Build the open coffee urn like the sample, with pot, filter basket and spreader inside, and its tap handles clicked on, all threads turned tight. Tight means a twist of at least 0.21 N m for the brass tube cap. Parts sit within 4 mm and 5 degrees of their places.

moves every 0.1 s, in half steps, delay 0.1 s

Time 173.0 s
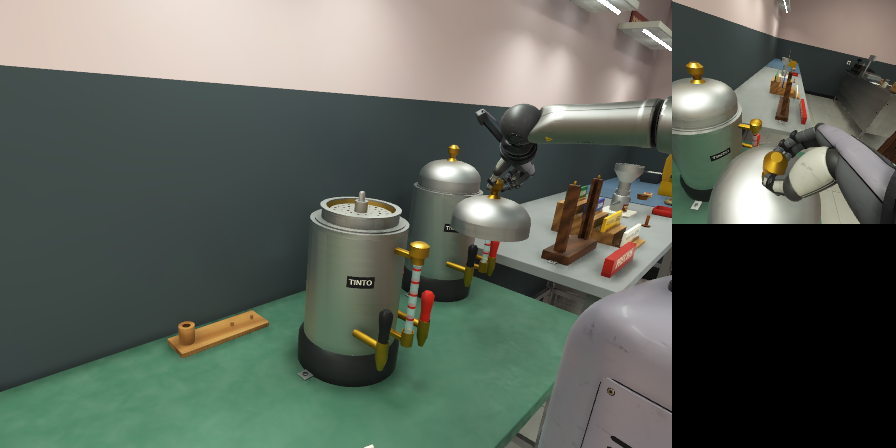C516 R590537475473581552589500545023t513521604i520557606m505557605r492536547e628502381

R377430492502486499500
R374438487500486500500
R374440478501486502500
R376440468501488502500
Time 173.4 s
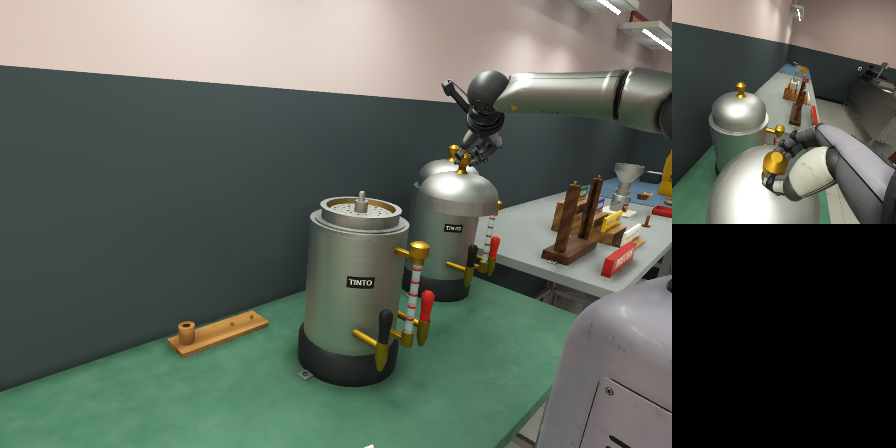C516 R570526474469581550585500552023t513521604i520557605m505557605r492536547e615496382

R380440457501488502500
R382440448500488500500
R388442436500486500500
R392442427500486500500
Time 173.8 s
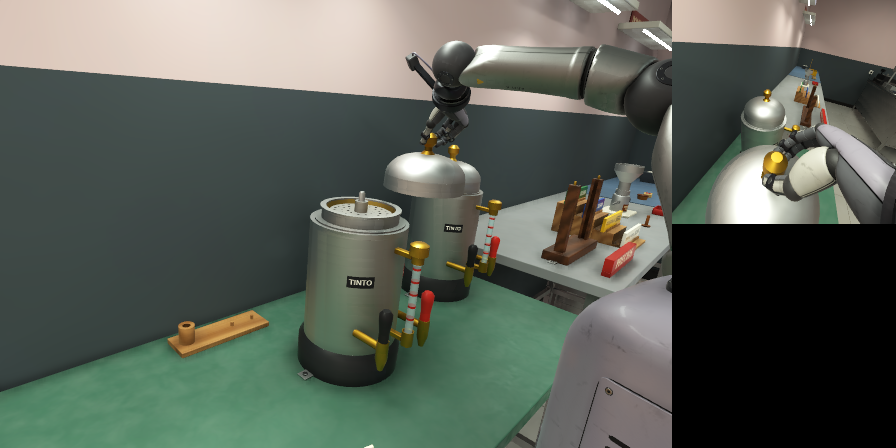C516 R549516468465581548581500558023t513521605i520557605m505557605r492536547e602492382

R396444421500486500500
R398448416500486500500
R401462417500486500500
R406482419503488501500
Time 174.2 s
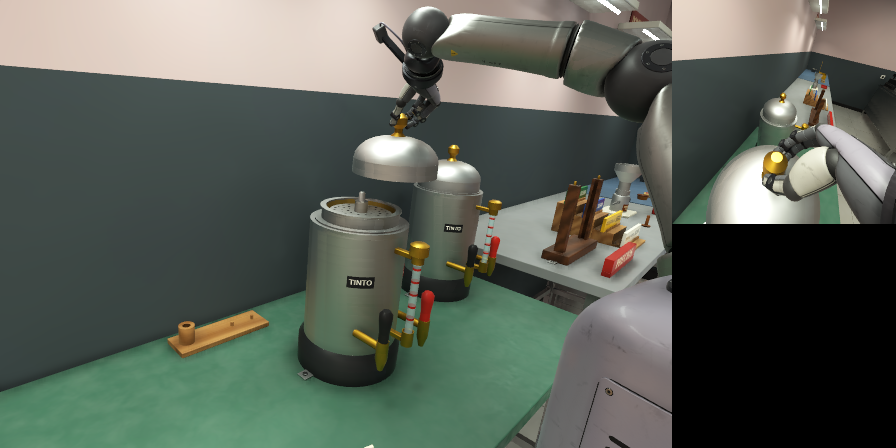C516 R531508455462581545576500565023t513521605i520557605m505557605r492536547e592489378

R424506432500490500500
R446530451500492500500
R469536473500494500500
R487528486
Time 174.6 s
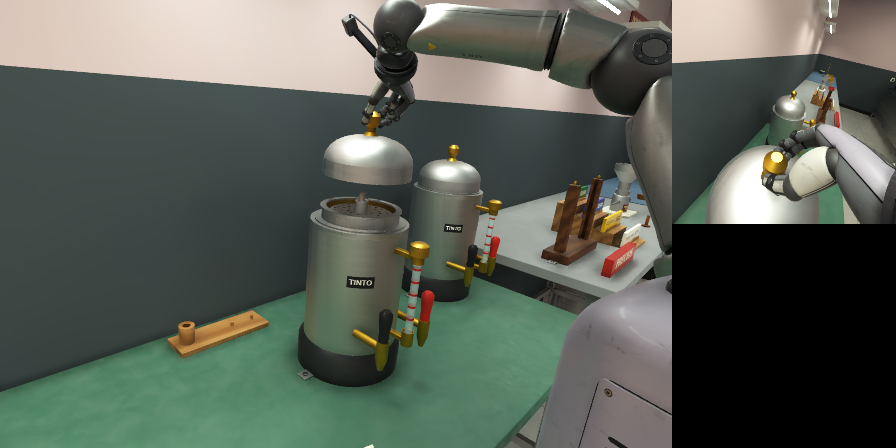C516 R519510445459581543572500569023t513521605i520557605m505557605r492536547e586487374

hold
hold
hold
hold
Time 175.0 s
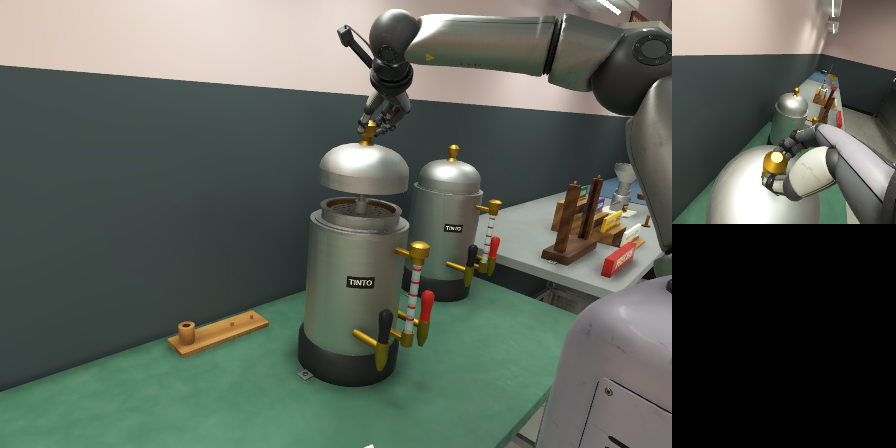C516 R518512444459581542572500570023t513521605i520557605m505557605r492536547e586487375

hold
hold
hold
hold
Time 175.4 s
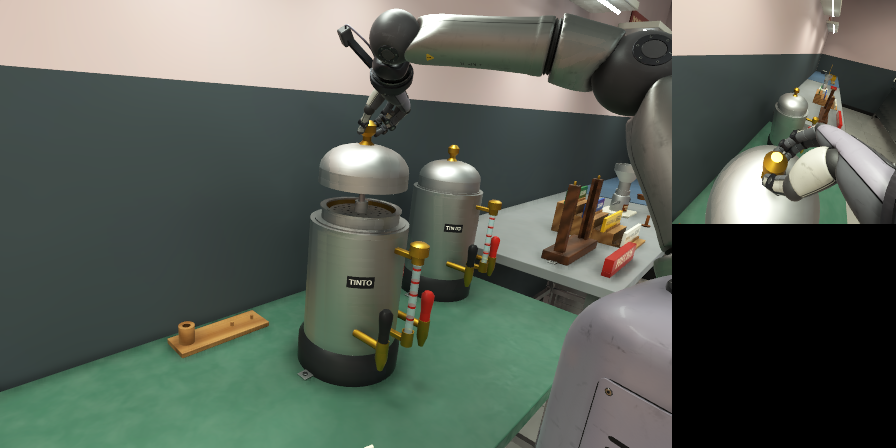C516 R518512444459581542572500570023t513521605i520557605m505557605r492536547e586487375

R500496496
hold
hold
R503502496499500503500
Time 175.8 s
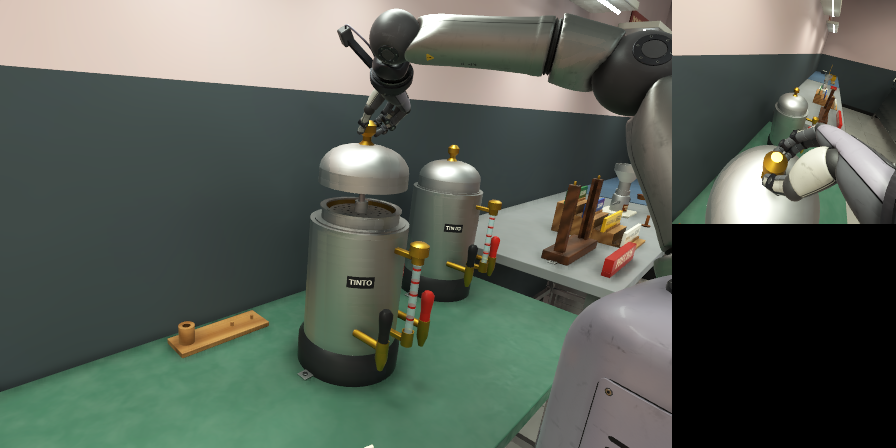C516 R518512444459581542572500570023t513521605i520557605m505557605r492536547e586487375

R503510496
R504520498499500503500
R503526496499500503500
R501534497
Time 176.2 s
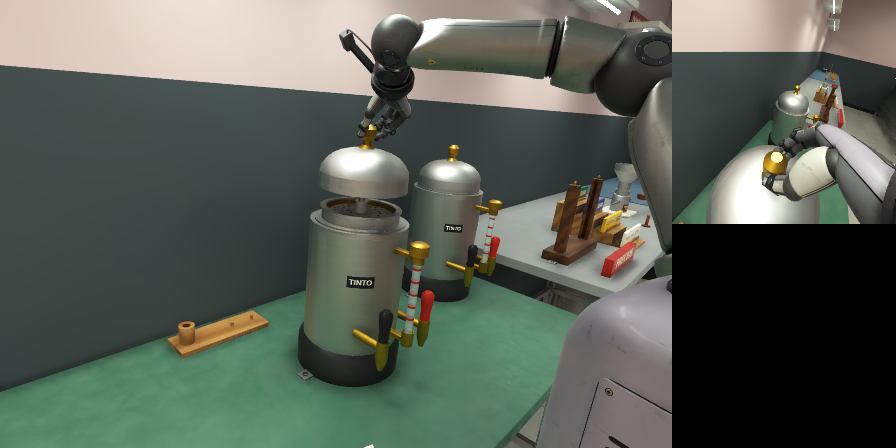C516 R518515444458580542572501570023t513521605i520557605m505557605r492536547e587487375

R500540496
R498542496
R500542496
R500538496
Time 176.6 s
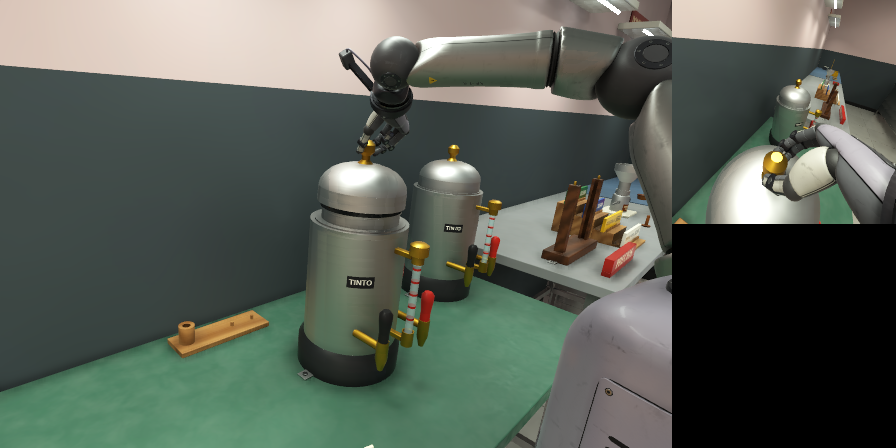C516 R518522444457580542572502570023t513521605i520557605m505557605r492536547e588488376

R501532497
R501526497
R500518496
R500510496
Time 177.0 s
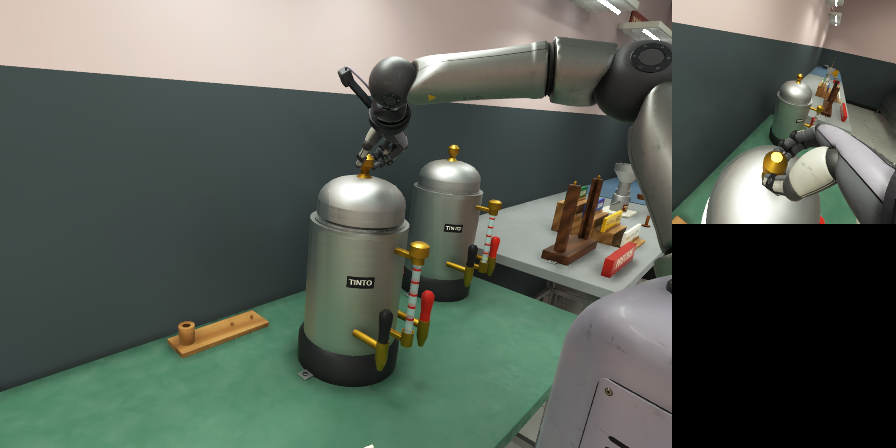C516 R518528444457580542572502570023t513521605i520557605m505557605r492536547e589489378

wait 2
R498498496t502512497i499493498m500495498r500501500
Rt501504499i500498499m500498499r500501500
Rt500499500i500501500m500501500r500499500
Rt500498500i500502500m500502500r500499500
Rt500497500i500503500m500503500
Rt500496500i500504500m500504500
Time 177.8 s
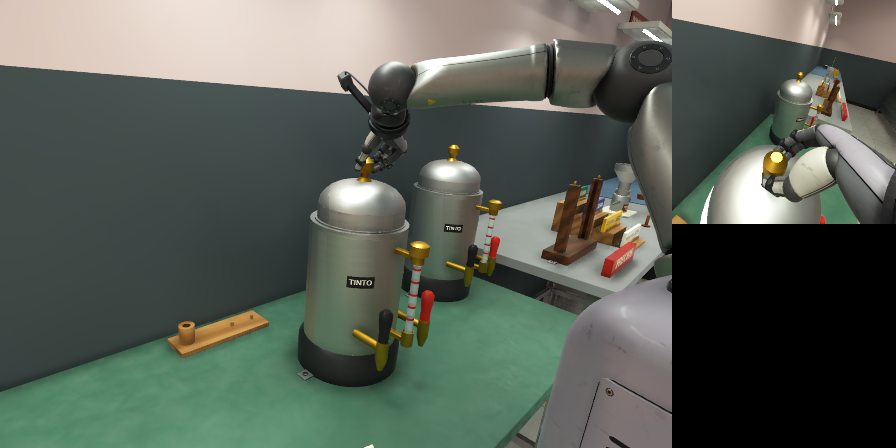C516 R518529444457580542572502570027t512519605i521559605m505558605r492535547e589489378

Rt500492500i499509500m500510500r500499504
Rm500508500
Rt500496500r500500506
Ri500501500r500500505
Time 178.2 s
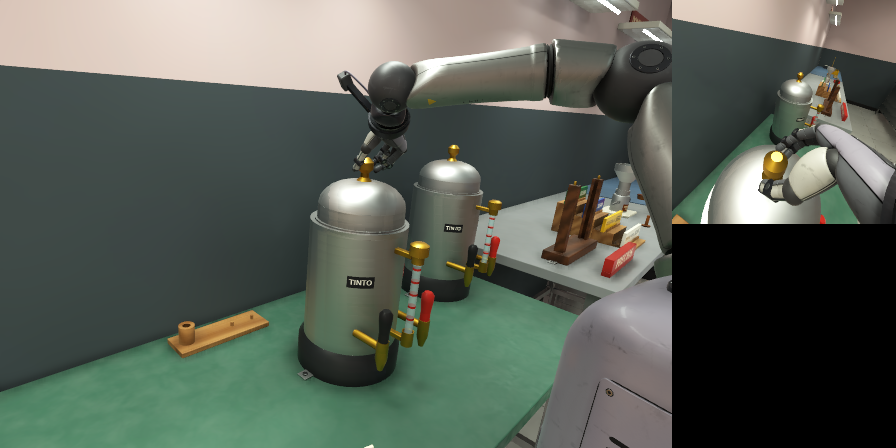C516 R518529444457580542572502570041t512512605i520566606m505566605r492534550e589489378

hold
Rr500499502
R499494498
R499480498
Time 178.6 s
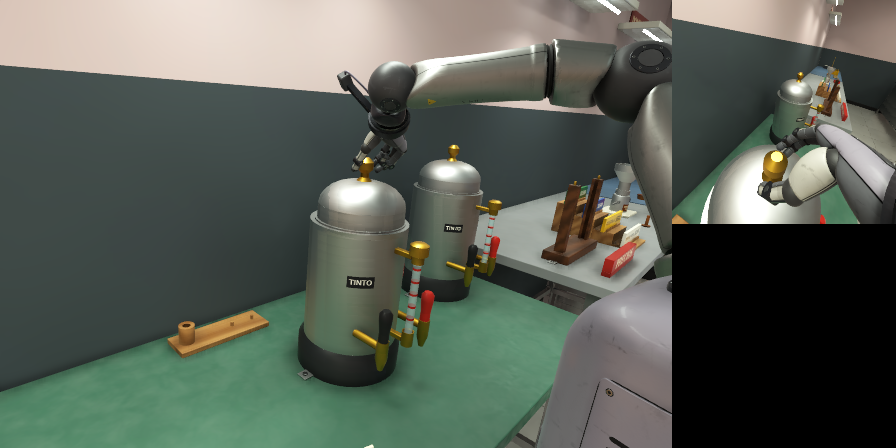C516 R518529444457580542572502570044t512511605i520567605m505568605r492534555e589489378

R499462498
R499442498
R502428495
R514422478
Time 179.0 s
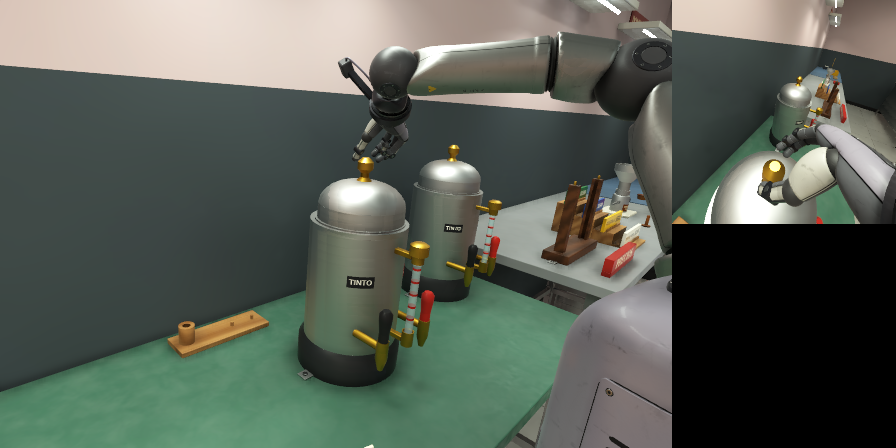C516 R518523444457580542572502570044t512511605i520567605m505568605r492534555e589489377

R527424458
R539442442
R544466435
R541486438
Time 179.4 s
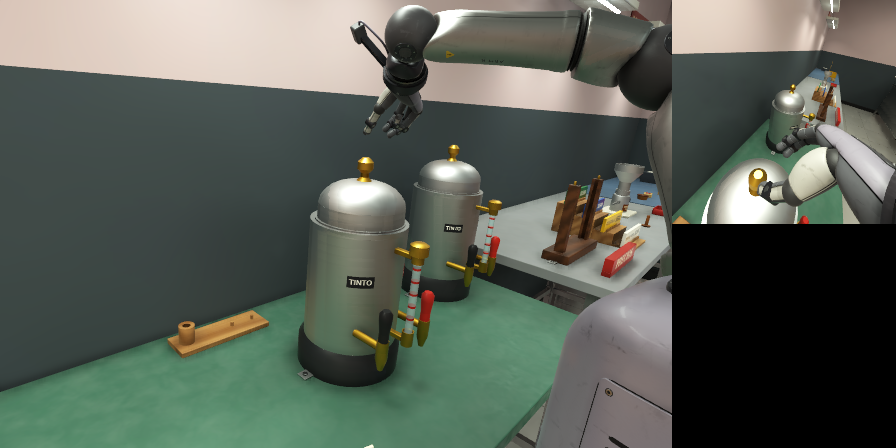C516 R523511437457580542572502570044t512511605i520567605m505568605r492534555e592485373

R535494448
R527496458e539498495
R520498468e530502503
Re520504506
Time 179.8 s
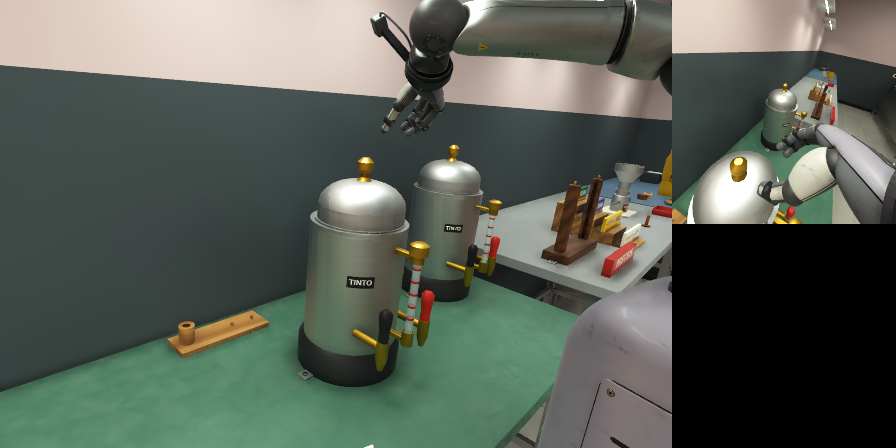C516 R529510429457580542572502570044t512511605i520567605m505568605r492534555e601483369

R505500491
hold
hold
hold
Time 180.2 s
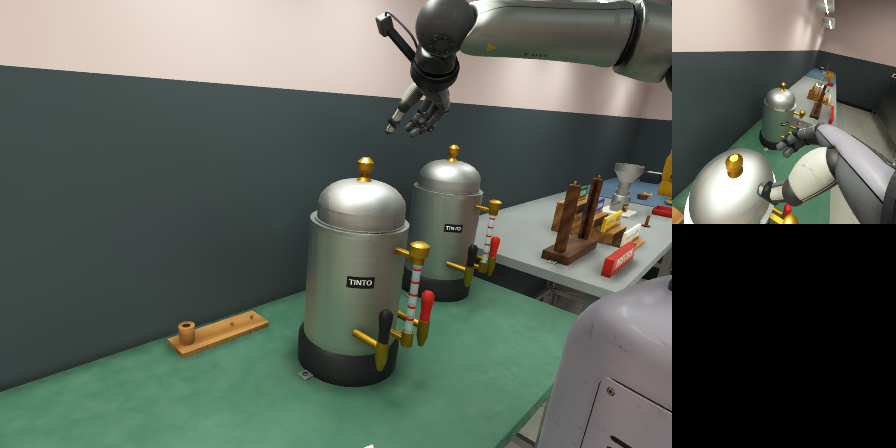C516 R530510428457580542572502570044t512511605i520567605m505568605r492534555e603483370

hold
hold
hold
R497500499
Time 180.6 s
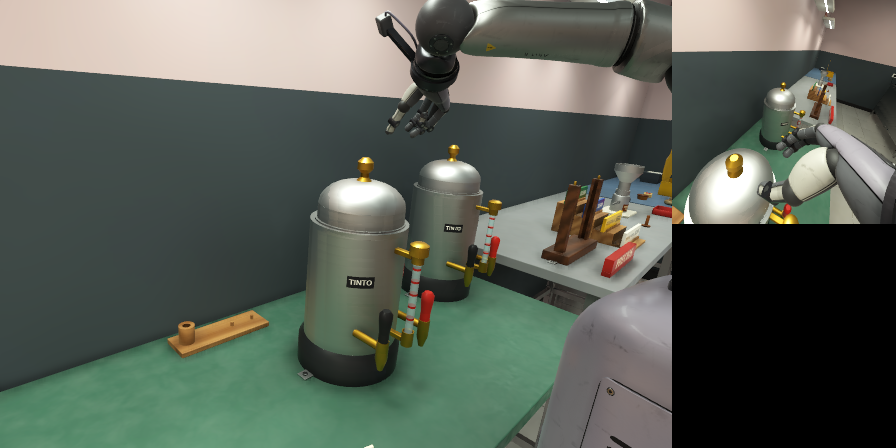C516 R530510428457580542572502570044t512511605i520567605m505568605r492534555e603483370

hold
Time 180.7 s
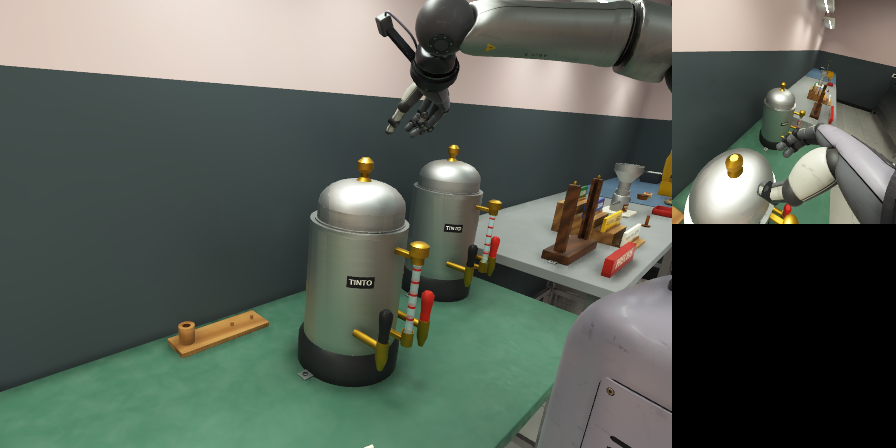C516 R530510428457580542572502570044t512511605i520567605m505568605r492534555e603483370

hold
hold
hold
hold
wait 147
done
